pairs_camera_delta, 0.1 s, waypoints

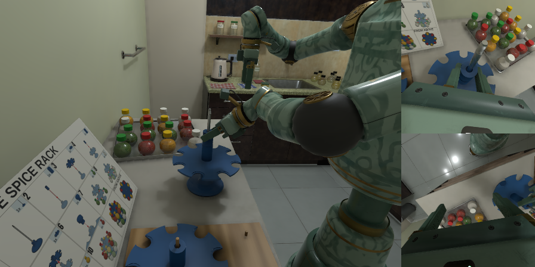R 173 -196 880, -4 90 42, -7 42 -90, 110. L 24 6 736, -72 41 56, 44 -36 82, 32. Base. Camera 510, 4 -90 -42

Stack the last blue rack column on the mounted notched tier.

R: position x=+0 y=+0 z=-1 | L: position x=+0 y=+1 z=+0 rotation rx=-0.1 ry=+0.2 rz=-0.5 grip=+28
